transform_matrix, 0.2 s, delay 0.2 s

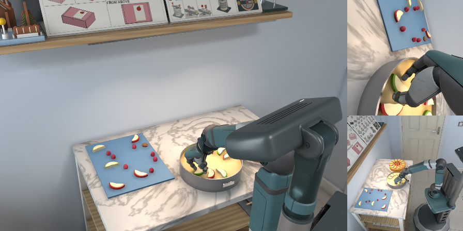R 440 -196 67, -12 -34 -93, 99 4 -14, 18, tips 15 24 124, 16 70 126, 6 44 74. Base. Camera -200 635 894, 59 -63 -50, -72 -69 1
matrix: -0.080 0.990 -0.117 0.440 0.940 0.036 -0.339 -0.196 -0.331 -0.137 -0.934 0.067; gripper: 0.018; thumb: 0.015 0.024 0.124; index: 0.016 0.070 0.126; middle: 0.006 0.044 0.074
base: 0.000 0.000 0.000

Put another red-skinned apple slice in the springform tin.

matrix: 0.004 0.997 -0.075 0.466 0.968 -0.023 -0.248 -0.163 -0.249 -0.072 -0.966 0.102; gripper: 0.021; thumb: 0.015 0.022 0.124; index: 0.015 0.072 0.126; middle: 0.007 0.044 0.074
